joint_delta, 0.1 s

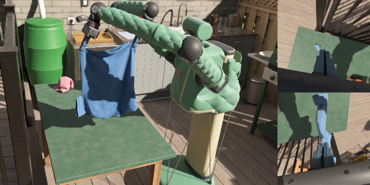R joints 127 21 -81 109 -75 99 -90, 578 91 1391, 42 0 -91, 0 100 0, 4. L joints 129 28 -104 83 -77 84 -127, 875 92 1390, 43 0 -90, 0 -100 0, 3. Torso joints 624. Base. Camera 1232 1521 1856, -40 -81 -44, -91 41 7

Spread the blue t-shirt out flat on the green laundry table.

R500500500500500500500498 L500500500500500500500497 B500500500
